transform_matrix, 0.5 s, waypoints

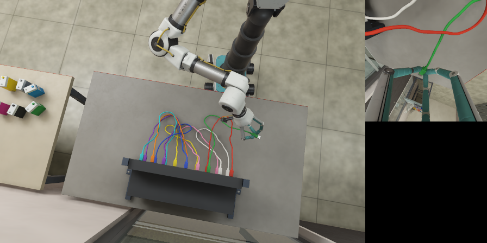R 533 -9 115, 28 52 -81, -89 45 -2, 7, tips 0 -19 198, 2 2 197, -7 2 198. Base. Camera 712 -332 1218, -20 -1 -98, -3 100 0
matrix: -0.353 -0.892 0.280 0.533 -0.725 0.451 0.521 -0.009 -0.592 -0.019 -0.806 0.115; gripper: 0.007; thumb: 0.000 -0.019 0.198; index: 0.002 0.002 0.197; middle: -0.007 0.002 0.198
base: 0.000 0.000 0.000

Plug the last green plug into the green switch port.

matrix: -0.622 -0.625 0.472 0.513 -0.509 0.781 0.362 -0.067 -0.595 -0.015 -0.804 0.143; gripper: 0.010; thumb: 0.000 0.002 0.191; index: -0.006 -0.015 0.190; middle: 0.004 -0.014 0.191
